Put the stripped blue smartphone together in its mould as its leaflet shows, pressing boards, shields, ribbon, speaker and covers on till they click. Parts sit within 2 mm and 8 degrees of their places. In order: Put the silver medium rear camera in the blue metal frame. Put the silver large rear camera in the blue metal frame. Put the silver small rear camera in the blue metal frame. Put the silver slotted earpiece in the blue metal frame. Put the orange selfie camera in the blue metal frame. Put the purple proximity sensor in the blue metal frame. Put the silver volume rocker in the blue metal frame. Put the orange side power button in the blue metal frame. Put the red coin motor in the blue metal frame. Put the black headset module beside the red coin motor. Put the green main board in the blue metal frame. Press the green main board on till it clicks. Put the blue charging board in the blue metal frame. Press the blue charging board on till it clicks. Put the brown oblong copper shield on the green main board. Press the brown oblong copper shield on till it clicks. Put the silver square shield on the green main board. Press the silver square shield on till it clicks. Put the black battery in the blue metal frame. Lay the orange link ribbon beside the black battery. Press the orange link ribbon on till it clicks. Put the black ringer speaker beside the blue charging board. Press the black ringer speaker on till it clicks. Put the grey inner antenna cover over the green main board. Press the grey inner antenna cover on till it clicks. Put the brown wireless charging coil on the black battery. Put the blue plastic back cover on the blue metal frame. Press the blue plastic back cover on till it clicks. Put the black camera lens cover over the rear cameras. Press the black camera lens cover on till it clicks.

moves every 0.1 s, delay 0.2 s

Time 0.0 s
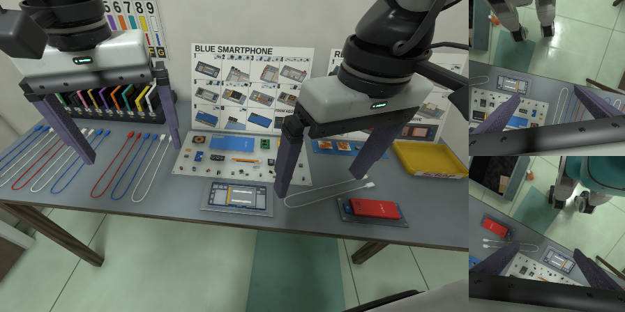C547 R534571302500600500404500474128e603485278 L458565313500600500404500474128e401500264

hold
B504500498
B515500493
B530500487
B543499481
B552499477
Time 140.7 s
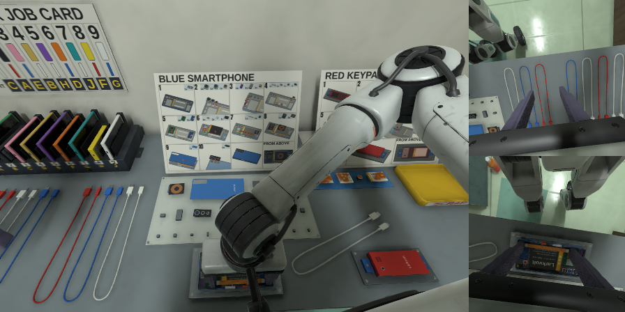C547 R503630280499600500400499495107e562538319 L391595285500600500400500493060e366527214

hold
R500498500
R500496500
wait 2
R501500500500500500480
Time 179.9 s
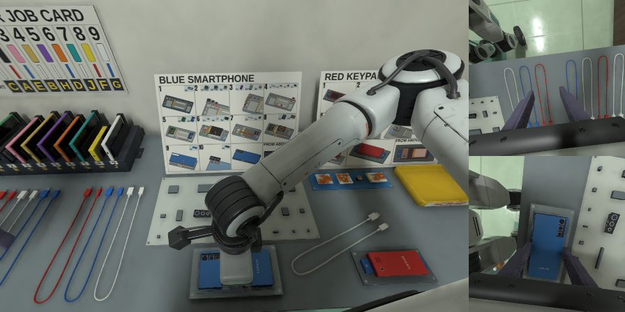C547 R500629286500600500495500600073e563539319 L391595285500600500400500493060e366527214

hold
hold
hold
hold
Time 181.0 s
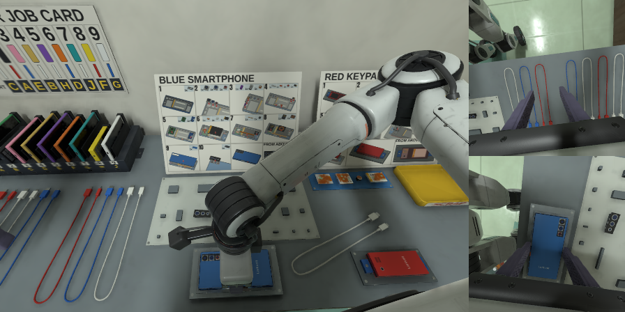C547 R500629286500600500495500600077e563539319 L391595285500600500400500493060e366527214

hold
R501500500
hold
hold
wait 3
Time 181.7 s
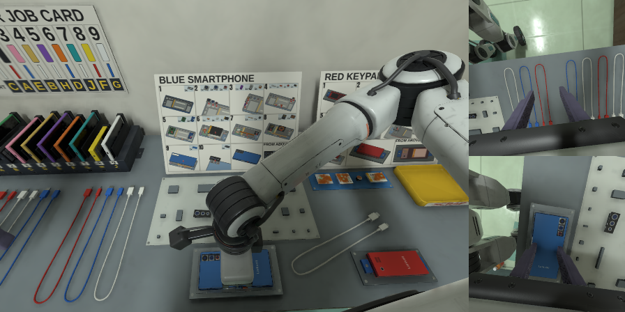C547 R500629286500600500495500600047e563539319 L391595285500600500400500493060e366527214

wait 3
R500502500
R500504500
R500506500
R500508500
R500511500
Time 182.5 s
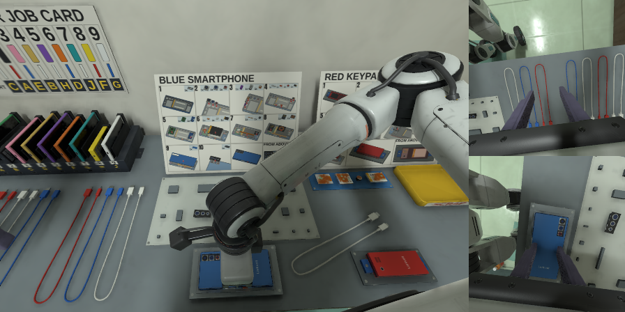C546 R500630286500600500495500600047e563539320 L391595286500600500400500493060e366527214

R500512500
hold
R500510500
R500507500
R500505500
R500503500
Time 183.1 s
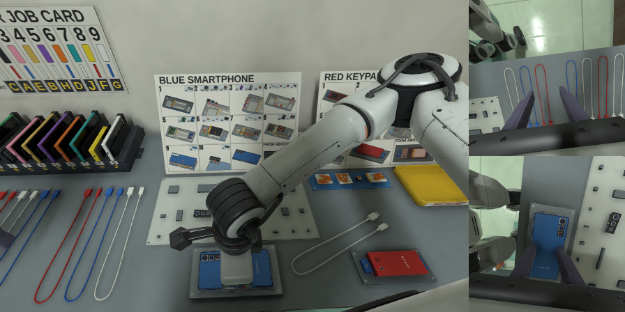C546 R500630286500600500495500600047e563540320 L391596286500600500400500493060e366527215

R500502500
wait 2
R500499500
R499496502
R493493511
R486493522500502500480
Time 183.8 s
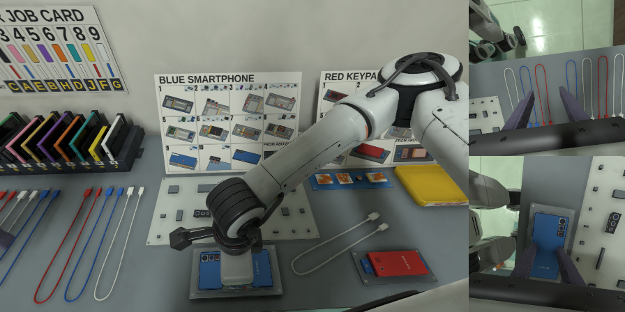C547 R500630286500600500495500600047e563539319 L391595285500600500400500493060e366527214

R479495533500503500500
R474498540
R473500543501502500500
R473501542501503500500
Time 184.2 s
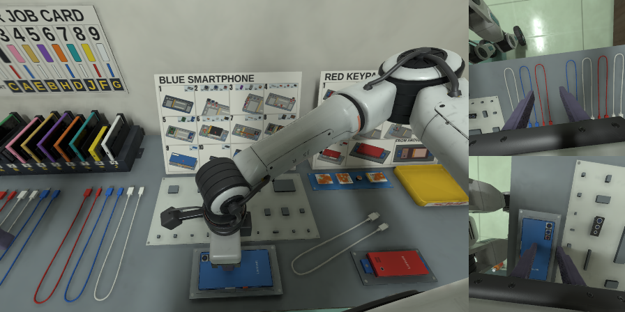C547 R495627295501600500497500600043e562538320 L391595286500600500400500493060e366527214

R475502539
R478503534500502501500e483501499
R484505525501503501500e487501499
R489505516 Le500499500
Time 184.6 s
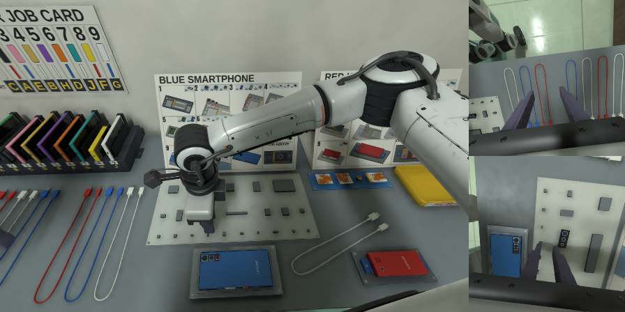C547 R482628314501600500500500600027e552539319 L391595285500600500400500493060e366527214

R495503508501501500500
R499501503
hold
hold
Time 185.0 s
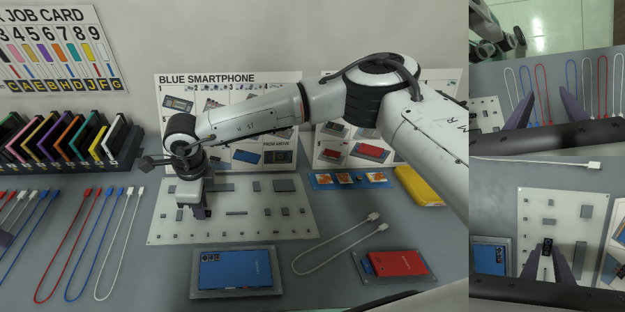C546 R478629321501600500503500600027e549540319 L391595286500600500400500493060e366527214

R500502500
R500504500
R500504500
R500504500
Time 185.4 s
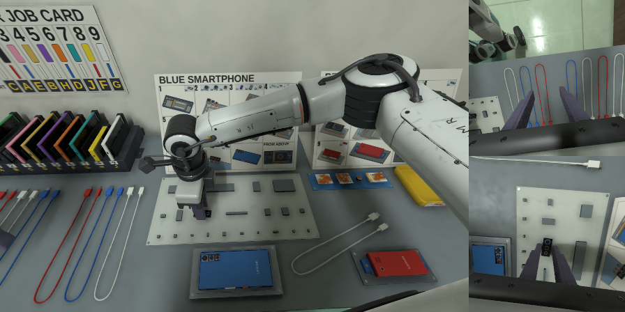C547 R478629320501600501503499600027e549540319 L391595285500600500400500493060e366527214

R500504500
R500504500
hold
hold
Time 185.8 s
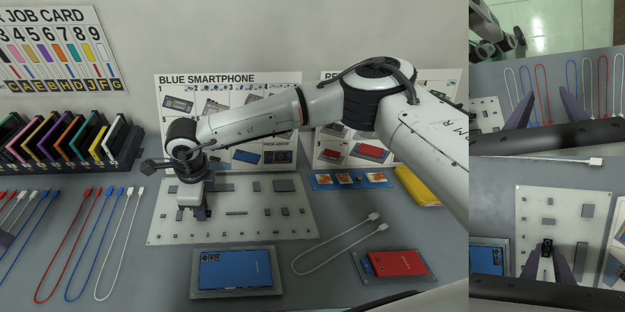C547 R478631320501600501503499600027e549541319 L391595285500600500400500493060e366527214

R500500500500500500497
hold
hold
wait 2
R500500500500500500497
